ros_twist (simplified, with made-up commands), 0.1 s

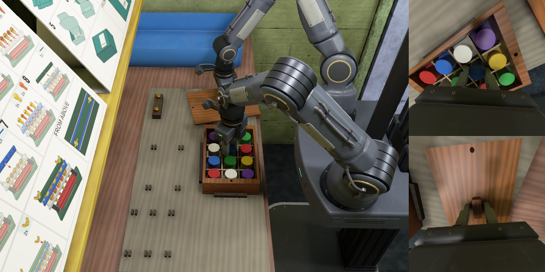R 414 -271 47, 0 1 -100, 24 -97 0, 33. L 393 -23 67, 0 0 -100, -60 -80 0, 35. Base. Camera 454 840 1050, 2 -68 -73, -100 -2 0

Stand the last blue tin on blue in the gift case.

right_twist: {linear: {x: 0.000, y: 0.000, z: 0.000}, angular: {x: 0.00, y: 0.00, z: 0.00}}
right_gripper: {position: 0.000}
left_twist: {linear: {x: 0.000, y: 0.000, z: 0.000}, angular: {x: 0.00, y: 0.00, z: 0.00}}
left_gripper: {position: 0.050}
cmd_vel: {linear: {x: 0.000, y: 0.000}, angular: {z: 0.00}}
